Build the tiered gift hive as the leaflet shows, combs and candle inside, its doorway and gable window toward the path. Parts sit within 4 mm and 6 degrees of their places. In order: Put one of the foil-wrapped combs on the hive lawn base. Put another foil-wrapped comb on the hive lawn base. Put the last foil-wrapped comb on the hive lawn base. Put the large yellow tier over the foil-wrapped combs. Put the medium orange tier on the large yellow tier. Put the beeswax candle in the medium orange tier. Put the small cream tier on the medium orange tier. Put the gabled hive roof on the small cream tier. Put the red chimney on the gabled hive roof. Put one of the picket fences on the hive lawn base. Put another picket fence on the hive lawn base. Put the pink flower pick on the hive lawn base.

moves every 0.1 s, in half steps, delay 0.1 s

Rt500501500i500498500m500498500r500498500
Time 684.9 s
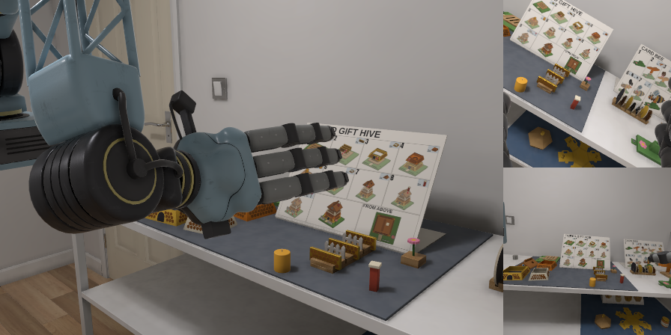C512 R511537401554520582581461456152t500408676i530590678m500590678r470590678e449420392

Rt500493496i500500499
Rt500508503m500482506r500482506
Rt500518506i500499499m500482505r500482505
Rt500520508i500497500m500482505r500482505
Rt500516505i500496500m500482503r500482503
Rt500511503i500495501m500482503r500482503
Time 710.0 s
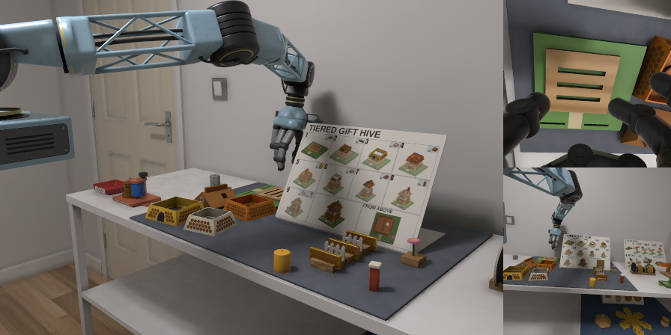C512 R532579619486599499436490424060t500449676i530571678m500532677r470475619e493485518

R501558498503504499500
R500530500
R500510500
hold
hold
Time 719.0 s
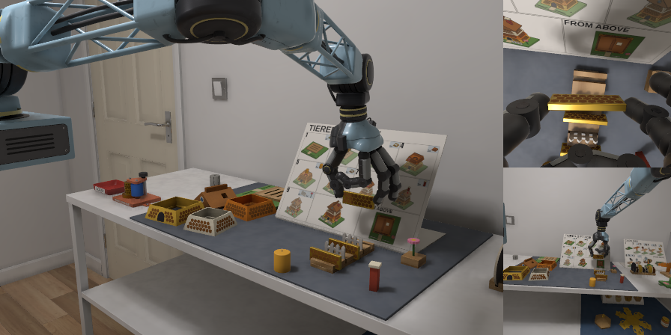C512 R565572514510599508578497437074t500450676i530571678m500548679r470475619e494474417

R428446561494466504500
R421462567493466501500
R415482569493466501500
R414494573493466501500e512490545
R415502575493468501500e515498549
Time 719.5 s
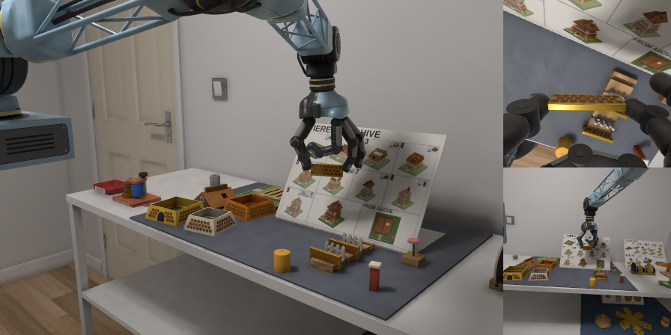C512 R545559531507600504594495465074t500450676i530571678m500548679r470475619e495464426

R418504577493468501500
R423504581493466501500
R426506585493466501500
R430506589494466499500e516504580
R438506592494468499500e515508586
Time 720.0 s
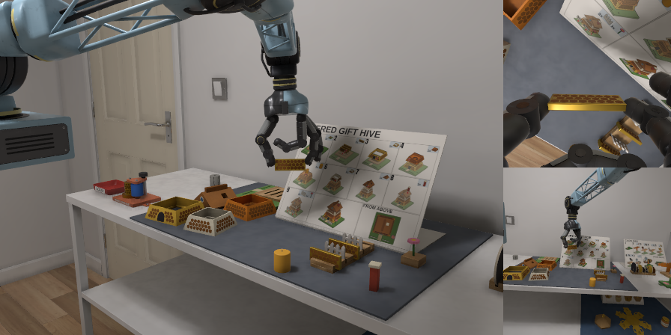C512 R527560550506600500599494492074t500450676i530571678m500548679r470475619e499463440

R447506597494468499500e514510594
R455506603495468497500e510510602
R464508607495466496500
R479508609495466496500
R493508611497468497500
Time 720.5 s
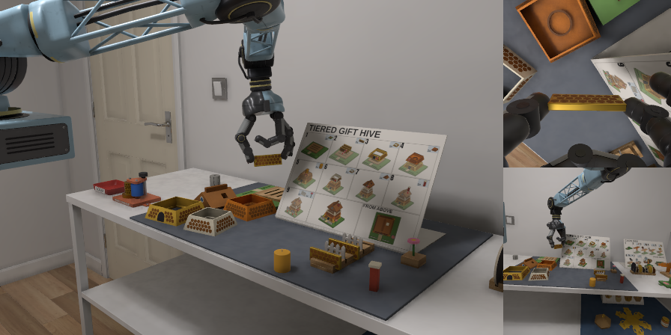C512 R513562578509600497597492524074t500450676i530571678m500548679r470475619e502466471

R506508611497468497500
R519508608495468496500
R526510607496466494500e485530605
R531524605496466494500e482540597
R532538598499468493500e481548595
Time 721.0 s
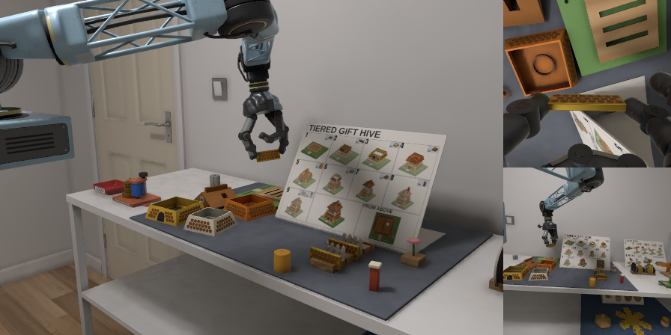C512 R517565606513599496585491552074t500450676i530571678m500548679r470475619e498473499

R528560583499468493500
R522578567499470493500
R518592548501476494500
R513594530501484494500
R508576512503492495500
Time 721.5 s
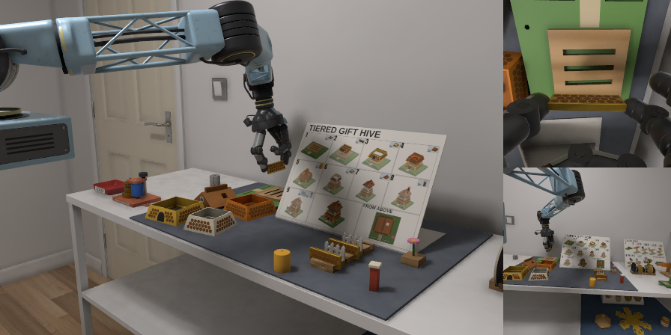C512 R523583624517598497569490571074t500450676i530571678m500548679r470475619e494488516

R503554503502496496500
R501528498
hold
hold
hold
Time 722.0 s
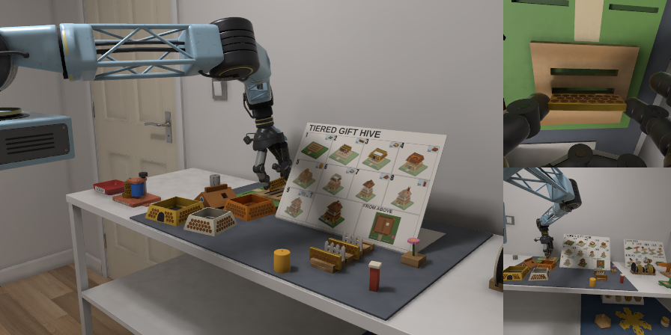C512 R523593625519598498567489573074t500450676i530571678m500548679r470475619e493491517

hold
R503508499
R501514498499500497500
R500516500
R499510502
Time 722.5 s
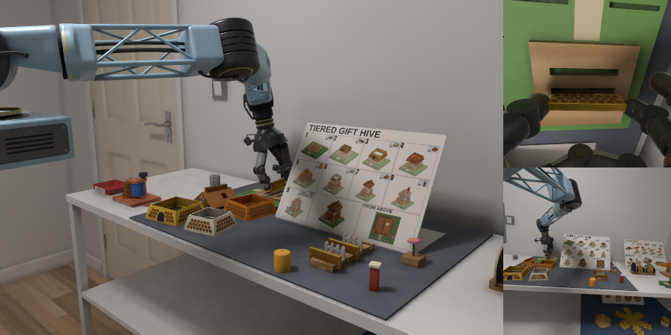C512 R524594625520598497567488573074t500450676i530571678m500548679r470475619e493492518

R500506500
R498504499
hold
R496502500
R498502499503500503500
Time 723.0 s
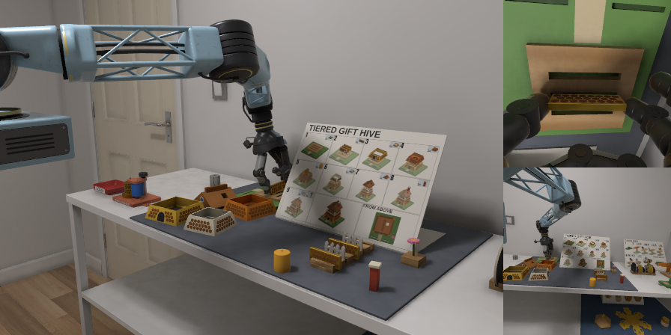C512 R523596625521598497567488573074t500450676i530571678m500548679r470475619e493493518

R500502496506500507500
R505502494509500513500
R508502493512500517500
R510504493514502522500
R511506494515502525500
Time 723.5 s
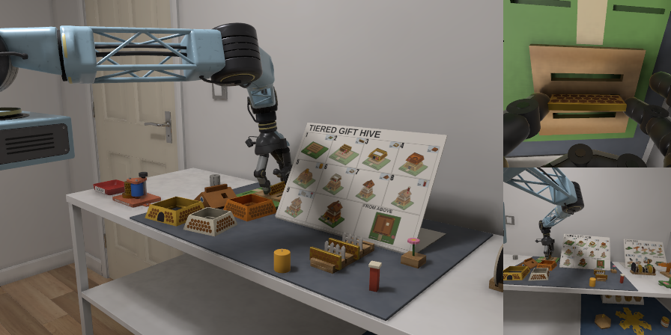C512 R524597624511599504568489573074t500450676i530571678m500548679r470475619e496497511

R511508496514500526500
R511508496511500523500
R505504498509500515500
hold
R500500500
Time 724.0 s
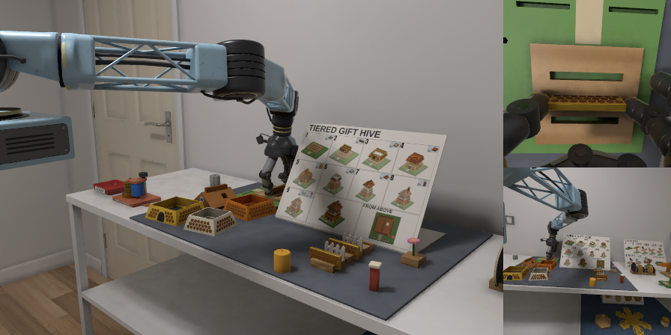C512 R525598623494599513570495571074t500450676i530571678m500548679r470475619e498503506

hold
hold
hold
Rt500481500m500515500
Rt500472498m500517500
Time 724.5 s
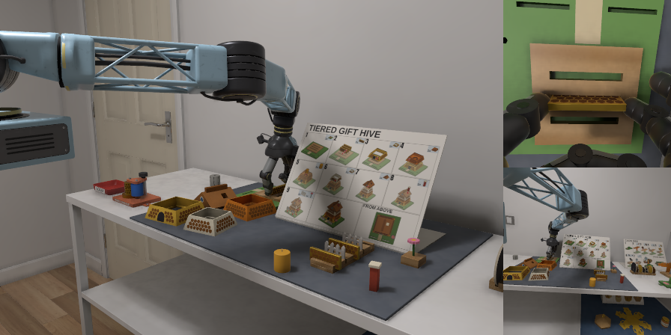C512 R526598623493599514570495571074t500450676i530571678m500548679r470475619e498504506

Rt500472497m500517499
Rt500487498m500509499
Rt500505501m500499499
Rt500512502m500495500
Rt500512502m500495500
